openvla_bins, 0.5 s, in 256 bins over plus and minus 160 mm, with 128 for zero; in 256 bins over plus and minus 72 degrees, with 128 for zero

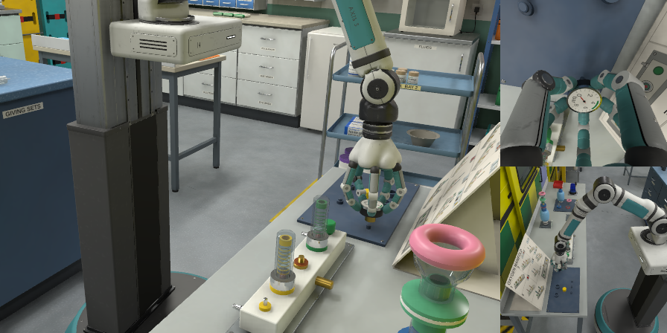R 261 81 1044, 0 96 29, 38 26 -88, 45, tips 0 -29 147, 28 -9 146, 18 25 146, -18 25 147, -28 -9 146. Base. Camera 515, 4 -93 -38

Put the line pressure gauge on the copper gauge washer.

100 72 67 116 115 104 48 128 128 128 128 128 128 128 128 128 128 128 128 128 128 128 128 128 128
